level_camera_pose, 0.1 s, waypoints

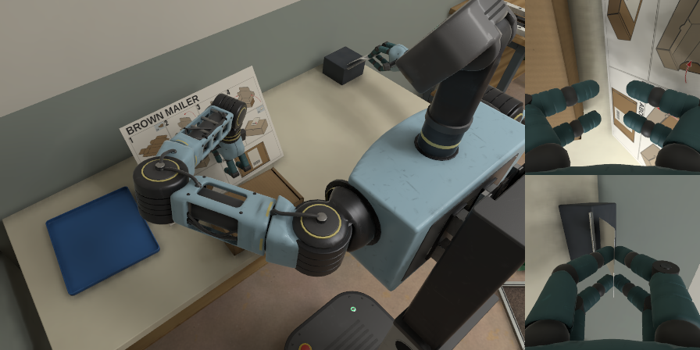R 382 777 1220, -57 39 72, -24 -92 30, 0, tips 19 -4 130, 19 8 131, -19 7 131, -19 -4 130. L -109 807 737, -9 99 13, -58 -15 80, 23, tips 19 20 109, 19 -19 109, -19 -19 109, -19 19 109. Base. Camera 1720, -1 75 66, 100 2 0
R595694555443539572476408530000t500500500i500500500m500500500r500500500 L473702434491599513442485580023t500500500i500500500m500500500r500500500 B500500500

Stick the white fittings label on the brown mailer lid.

R596689554443540572475409532000t500509496i500485492m500485493r500514493 L472702434491599512442485580022t500499500r500500501
